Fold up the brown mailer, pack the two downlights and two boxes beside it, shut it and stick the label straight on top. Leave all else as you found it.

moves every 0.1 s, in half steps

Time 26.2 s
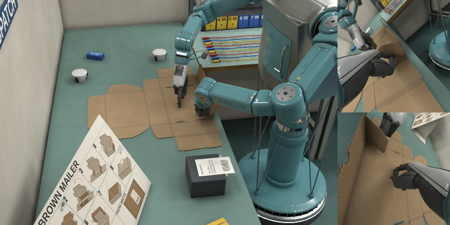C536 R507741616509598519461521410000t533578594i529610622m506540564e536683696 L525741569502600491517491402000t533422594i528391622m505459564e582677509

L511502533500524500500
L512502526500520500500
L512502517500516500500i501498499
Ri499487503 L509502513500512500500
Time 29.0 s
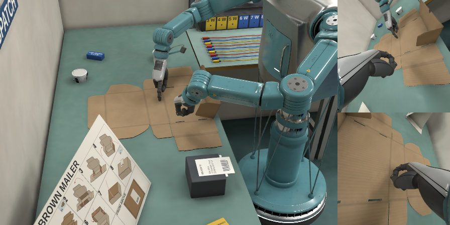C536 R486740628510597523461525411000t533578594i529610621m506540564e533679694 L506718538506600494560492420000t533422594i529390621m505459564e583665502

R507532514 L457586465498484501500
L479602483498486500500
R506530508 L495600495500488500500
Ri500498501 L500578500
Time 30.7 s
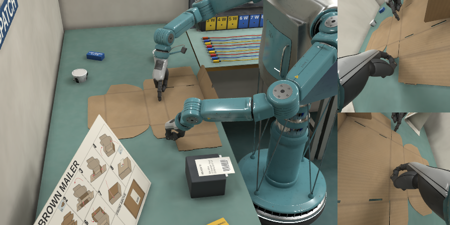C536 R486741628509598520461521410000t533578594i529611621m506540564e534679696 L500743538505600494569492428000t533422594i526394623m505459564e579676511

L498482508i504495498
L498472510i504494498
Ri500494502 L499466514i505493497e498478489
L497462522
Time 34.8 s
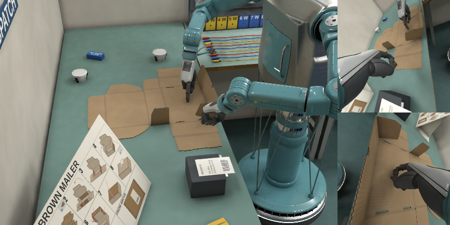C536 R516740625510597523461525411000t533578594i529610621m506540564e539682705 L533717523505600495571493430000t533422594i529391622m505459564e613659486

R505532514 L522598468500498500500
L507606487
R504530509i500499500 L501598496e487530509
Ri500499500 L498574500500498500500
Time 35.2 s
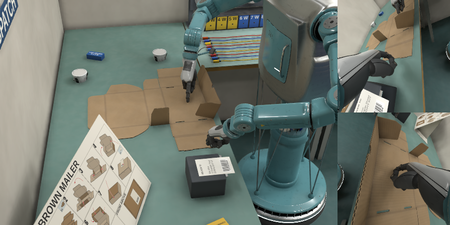C536 R516741626509598520461521410000t533578594i529611621m506540564e540682707 L536738519505600495572493431000t533422594i529391622m505459564e615665487

Ri500498500 L498548500
L498524500
Ri500497501
hold
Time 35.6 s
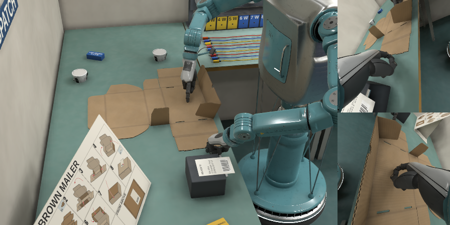C536 R516741625509598519461521410000t533578594i529612620m506540564e540682707 L536744519504600496573494432000t533422594i529391621m505459564e614667488

Ri500498501 L498504500
L498504501i500499500
L495504511
Ri500498502 L494504523
L494504525
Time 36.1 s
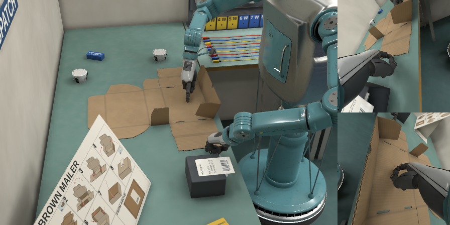C536 R516741625509598519461521410000t533578594i529612620m506540564e540682707 L536744521504600496573494432000t533422594i528390622m505459564e613668488

Ri500496502 L495504519
L497500512
L498496508
Ri500496502 L499490506499502498500
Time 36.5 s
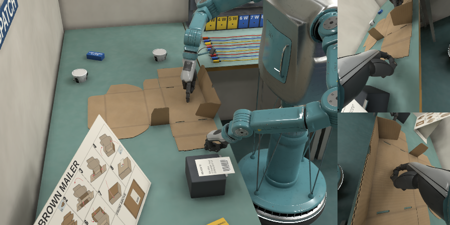C536 R516741625509598519461521410000t533578594i529611621m506540564e540682707 L536743523504600496573494432000t533422594i526393623m505459564e613668488

Ri500496502 L497486503i503497498
L497488503i504496498
L498490500i504495498
Ri500496501 L499500494i504495498
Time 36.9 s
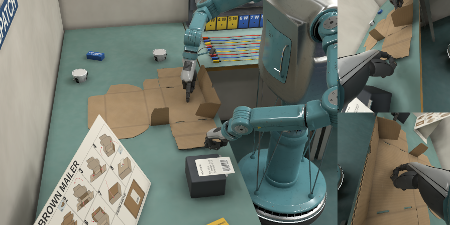C536 R516741625509598519461521410000t533578594i529611621m506540564e540682707 L536741523505600495573493432000t533422594i528392622m505459564e613667488

L501508488i504495498
L500516490
Ri499495502 L498516493i501499499
L497512503i498502501
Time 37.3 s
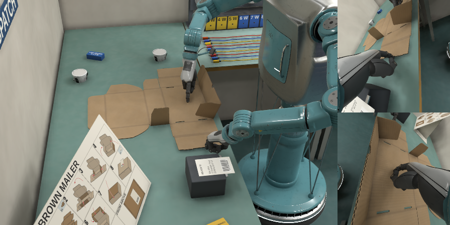C536 R516741625509598519461521410000t533578594i529611621m506540564e540682707 L536744521505600495572493431000t533422594i531388620m505459564e613668488

Ri499494502 L496506509
L497504514i498501501
L497504514i499500500
L497502512
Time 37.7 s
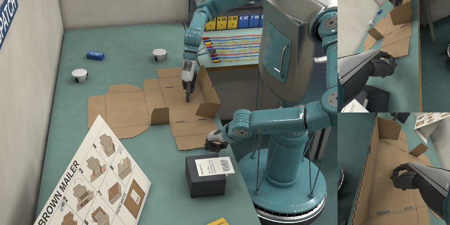C536 R516741625509598519461521410000t533578594i528610621m506540564e540682707 L536744523504600495573494432000t533422594i528393622m505459564e613668488

L498498510
Ri500494503 L496492507
L497484505i503494498
L496472507
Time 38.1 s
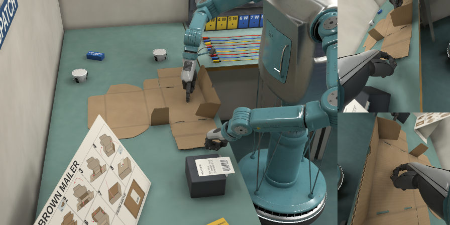C536 R516741625509598519461521410000t533578594i529610622m506540564e540682707 L536742523505600495573493432000t533422594i526395623m505459564e613668488

Ri500495502 L495466511i504493497
Ri500494502 L496458518i504492497
L495454519i504491497
L494450525i505491497
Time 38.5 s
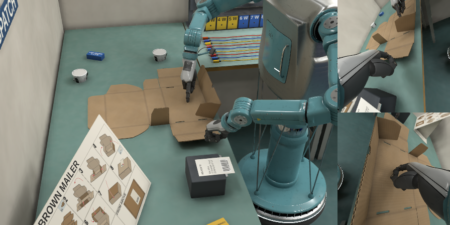C536 R516741625509598519461521410000t533578594i529610622m506540564e540682707 L535733525505600495573493432000t533422594i527395623m505459564e614665487

Ri500496501 L493450529i505490496
L494450535i505489496e490482498
Ri500495501 L493454539i504489496e484484500
L492456543i503492496
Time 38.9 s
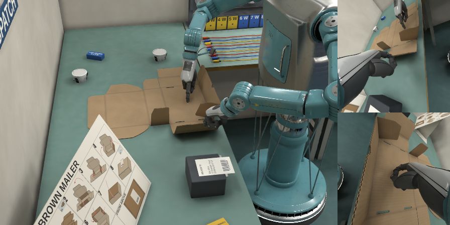C536 R516741625509598519461521410000t533578594i529611621m506540564e540682707 L534723532505600495573493432000t533422594i531386620m505459564e612661487

Ri500494502 L489460547i501496497
L487466553
Ri500493503 L487476563i499498499
L488482567i499497498
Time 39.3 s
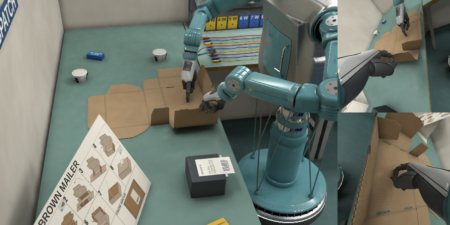C536 R516741625509598519461521410000t533578594i529611621m506540564e540682707 L533715543505600495573493432000t533422594i531385619m505459564e606661488

L488486569i499498499
L486490569
L487496565i500501501
Ri499493502 L490500541i499502501
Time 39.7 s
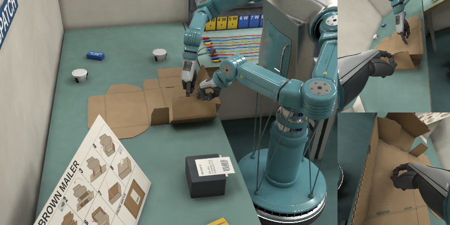C536 R516741625508598519461521410000t533578594i529610621m506540564e540682707 L530712558505600495573493432000t533422594i530385619m505459564e596663493

Li500503501
Li500501501
Ri499493503
L499504496i500501501
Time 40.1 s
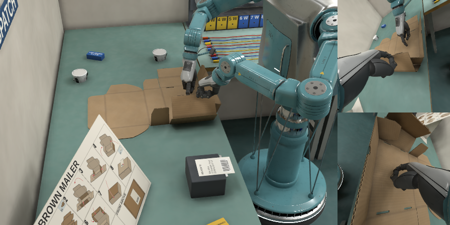C536 R516741625509598519461521410000t533578594i529610621m506540564e540682707 L530712559505600495573493432000t533422594i529387620m505459564e595664493

L504500466e522486485
L509498430i501503501e545478474
L511500410
L511504410i501501500
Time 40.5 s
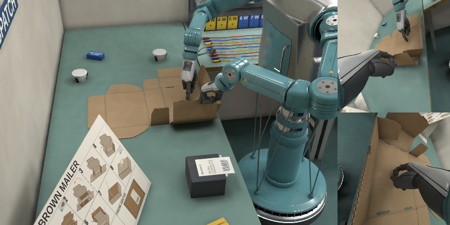C536 R516741625509598519461521410000t533578594i529610622m506540564e540682707 L532712547505600495573493432000t533422594i529390622m505459564e603660489

L509498426
L507486446
L501486469
hold
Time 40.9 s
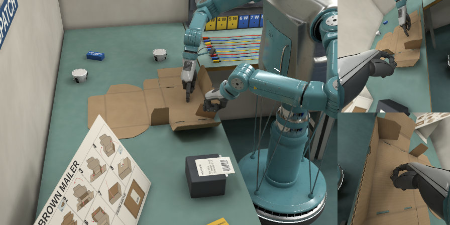C536 R516741625509598519461521410000t533578594i529610621m506540564e540682707 L534710535505600495573493431000t533422594i529390621m505459564e611658486

Li499500500
L498502500
hold
Ri500492502 Lt500505507m500501503
Lt498524522i497502502m500501520
Lt491560532i494504503m500478551
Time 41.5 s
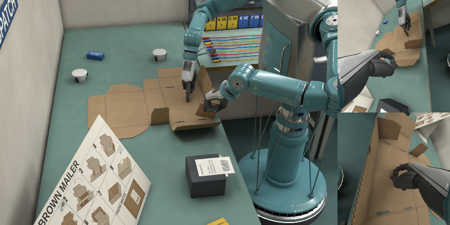C536 R516741625509598519461521410000t533578594i529610621m506540564e540682707 L534710535505600495572493431000t532429603i528390622m505461571e611658486

Lt486575522i494505503m499446555
Lt486563506i496503501m499437536
Lt490537496m499456510
Lt495517496m500480500
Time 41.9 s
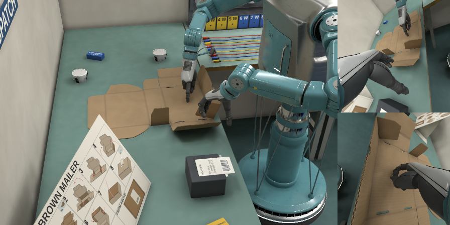C536 R516741625509598519461521410000t533578594i529610621m506540564e540682707 L534710535505600495572493431092t517505625i522395624m504401626e611658486

hold
hold
Ri499492503
Lm500499500
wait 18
Ri499492503
hold
R504526511 L495502503
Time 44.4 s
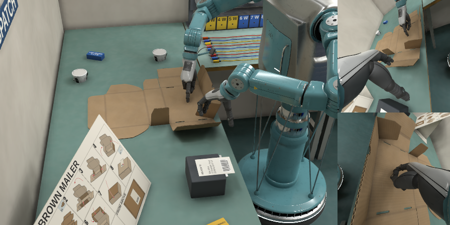C536 R516741625509598519461521410000t533578594i529610621m506540564e540682707 L534710535505600495572493431096t515512623i522394624m504394626e611658486

R504496511512498495500 L478504530502500500500
R503456513507496498500 L455504567502502500500
R500414508501496502500 L441502593501504502500
R501396506495498503500i501504499e483452519 L437502600503504503500e409514544
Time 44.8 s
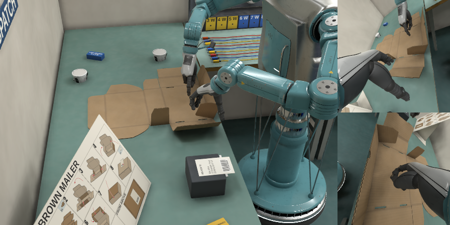C536 R516731627508598520463522410000t533578594i528602624m506540564e539678709 L526711547504600496571494430096t515512623i521394624m504394626e599661491

R514414528493498502500i501507498 L437504600503502503500
R531442561491496502500i501506498 L435504600503502505500
R545474585491496502500 L437502602503504505500
R553496597491498504500i500501499 L437502602503504505500
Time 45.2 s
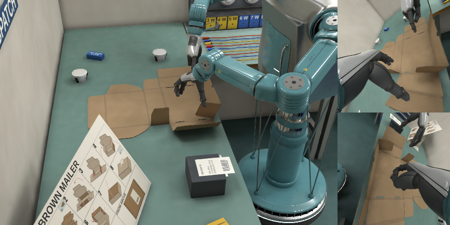C536 R522718638505599514464515408000t533578594i529609622m506540564e545669724 L512711569502600498570497429096t515512623i521394624m504394626e581664504

R556506600491498502500 L435504602
R556506600491498502500 L435504602501502502500e432502587
R554504599 L440516597e442502589
R554504599 L446532588501500502500e454510590
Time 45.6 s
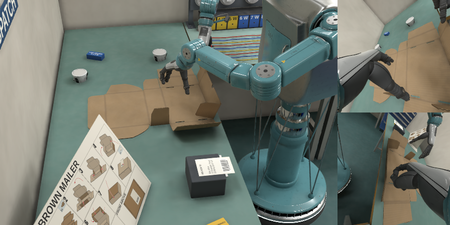C536 R534719659502600508465508407000t533578594i529609621m506540564e566653743 L499713591501600499569499427096t515512623i521394624m504394626e565665523

R546528583 L464568557e478530567
R533560559 L484600523
R517582533 L496614501
R505586512 L499606496
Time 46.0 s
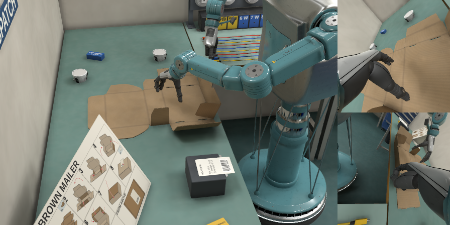C536 R542730672503600508465509407000t533578594i529610621m506540564e576644747 L494731599501600500569499428096t515512623i521394624m504394626e563674534

R501562502 L500578498500500502500
L500548498
L502528499
L500518500
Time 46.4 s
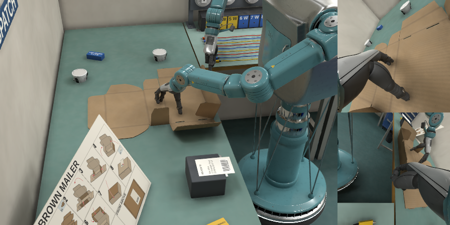C536 R542737673503600508465509407000t533578594i529610621m506540564e573649746 L494742599500600500569500428096t515512623i521394624m504394626e565680537

L500516498
R498502500 L502520499
L503524497
L503528497m499498500
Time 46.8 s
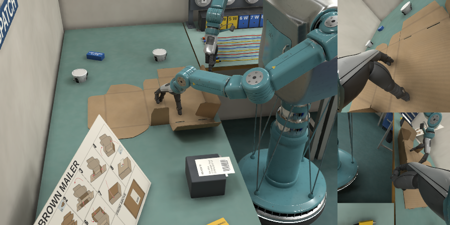C536 R542737672503600508465509407000t533578594i529610621m506540564e573649746 L494743599498600502569503428096t515513623i521394624m505396625e566680537

L503528497m499497500
Lm499496501
Lt500498501
Lt500497501m499495501
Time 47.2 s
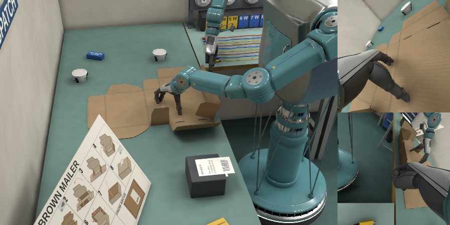C536 R542737672503600508465509407000t533578594i529610621m506540564e573649746 L493743599497600502569503428096t515514622i521394624m504397625e566681537

Lm499494501
Lt500497501m499493501
Lt500497501
R494502499 Lt500497501m499492501
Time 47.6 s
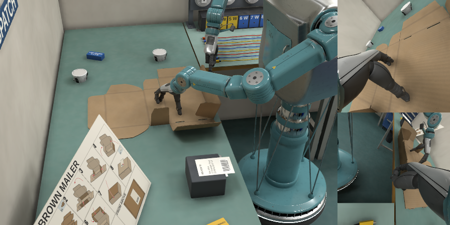C536 R542737672503600508465509407000t533578594i529610621m506540564e573649746 L494743599497600502569503428096t515513623i521394624m504396625e566681537

hold
Lt500497501m498491501
hold
Lt500496501m498490500
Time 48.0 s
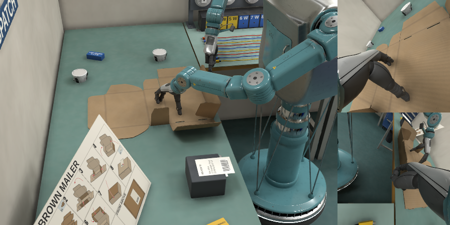C536 R542737672503600508465509407000t533578594i529610621m506540564e573649746 L494743599497600502569504428096t515513623i521394624m504396626e566681537

R482506500
R445518499
R422522498 Lm499494499
R435514497500508500500
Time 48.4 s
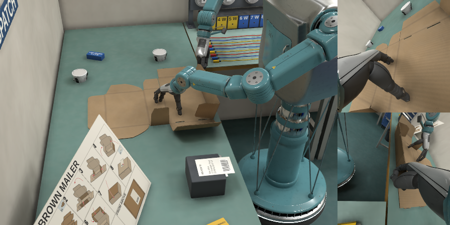C536 R531740672503600508464509407000t533578594i529609621m506540564e569654744 L493743599498600502569503428096t515514622i521394624m503388625e566681537

R452506495500508500500 Lm499499500
R450502492500494500500 Lm500501501
R444502487500480500500 Lt500494501m500503501
R444502476500474500500i499501500 Lm500505501
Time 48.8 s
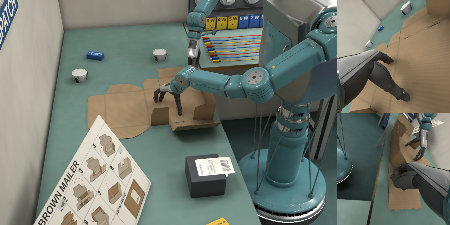C536 R521741670503600508471509405000t533578594i529609622m506540564e565660741 L493743599498600501569502428096t515514622i521394624m503387624e565680538

R448500467500472500500 Lm500506502
R456500461500472500500 Lt500492502m501507502
R466502455500472500500e454526460 Lt500491502m501509502
R477502451500472500500i499502499e458522461 Lt501490503m501510503
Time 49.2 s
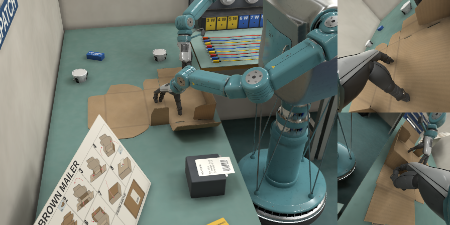C536 R513741661501600509492509401000t533578594i529609622m506540564e555667734 L493743599498600501569502428096t515514622i521394624m503387624e565680538

R485500451500472500500 Lm501512503
R495502453500474500500 Lt500491502m501513503
R502502455500474500500i500503499 Lm501514503
R511502462500474500500 Lm501515503
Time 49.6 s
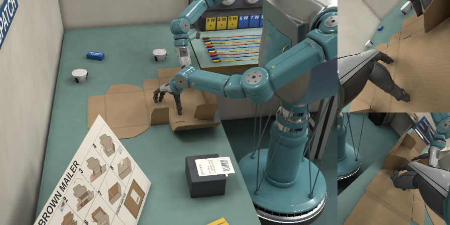C536 R512740651499600508512508401000t533578594i528610621m506540564e548671726 L493743599498600501569502428096t515514622i521394624m504387624e565680538

R518502467500476500500i501502499 Lm501516503
R521502474500478500500 Lt500492502m501517504
R519502482500480500500 Lm501518504
R515502487500484500500 Lt499493501m501519503
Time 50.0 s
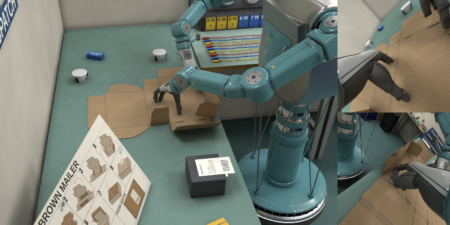C536 R516741646497600508527509404000t533578594i528610621m506540564e546673722 L493743599498600501569503428096t515514622i521394624m504389624e565680538

R510500494500490498500 Lm501520503
R505500497i501501500 Lm501520503
R500502500500498500500 Lm501519503
Lt499494501m501518502
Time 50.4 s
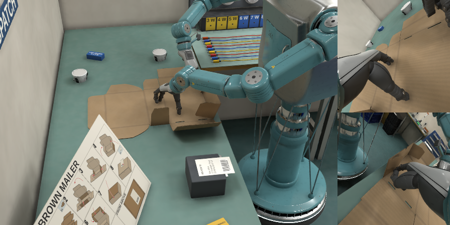C536 R517741646497600508531509405000t533578594i529611621m506540564e545674721 L493743599498600502569503428096t515512622i521394624m504394625e565680538

Ri501500500 Lm502517502
hold
Ri501499500
R500502500
Ri501499500 Lm501512503
Lm501510503
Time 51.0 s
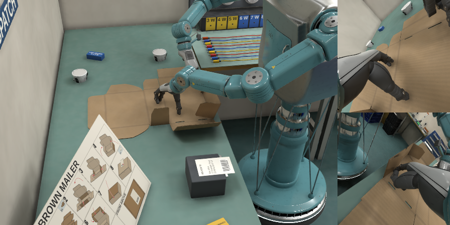C536 R518741646497600508531509405000t533578594i529610621m506540564e546674722 L493743599497600502569503428096t515511622i521394624m504399626e565680538

Lm501508503
Lt500496501m501507502
Lm501506502
R486502507500510500500 Lm501505502
R473502518500522500500i501499501 Lm501504502
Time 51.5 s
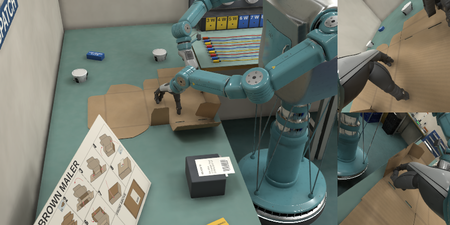C536 R517741646497600508528509404000t533578594i529610621m506540564e546674722 L493743599497600502569504428096t515510622i521394624m505399626e566681537

R471500526500528500500 Lm500503502
R478498530500526498500 Lm500502501
R484498531500522500500 Lm500501501
R486500532500522500500i499500500 Lm500500501
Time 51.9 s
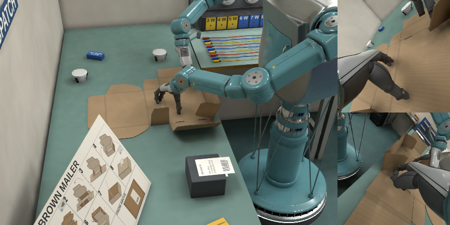C536 R513740653499600509509509401000t533578594i530609622m506540564e549671726 L493743599497600502569503428096t515510623i521394624m504399626e566680537

R492494533500522500500 Lm501499501
R500484535500520500500 Lm501498501
R506478536500520500500i500501499 Lm500497501
R506476536500520500500 Lt500497501m500496501
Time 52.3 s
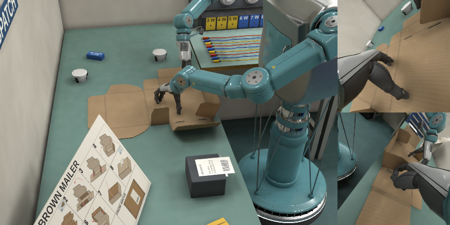C536 R513737660500600508494508401000t533578594i529609622m506540564e554667733 L493743599497600502569503428096t515509623i521394624m504398626e565680537

R502452527500518498500 Lm500496501
R495422513500516498500 Lm500495501
R468416515500516500500 Lm500494501
R437434524500516500500 Lm500493500
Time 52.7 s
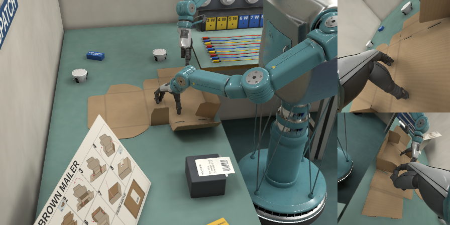C536 R511722665501600508481508402000t533578594i529610621m506540564e558659738 L493743599497600502569503428096t515509623i521394624m504397626e565680537

R410464534500514498500 Lm500493500
R397488537500514498500e467506476 Lm500492500
R394504538500516500500e460510468 Lt501498500
R395514536500516500500 Lm500491499
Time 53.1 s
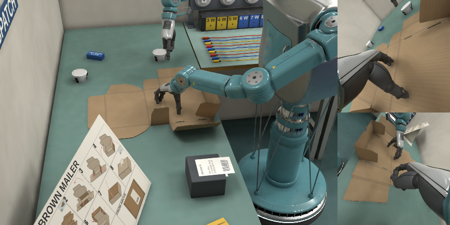C536 R491718672503600508470508405000t533578594i529610621m506540564e552660733 L493743599497600502569503428096t515508623i521394624m504397626e565680537

R415546529500516500500 Lm500490499
R440580521502516500500 Lm500490499
R471600511502514500500
R493602504501512502500
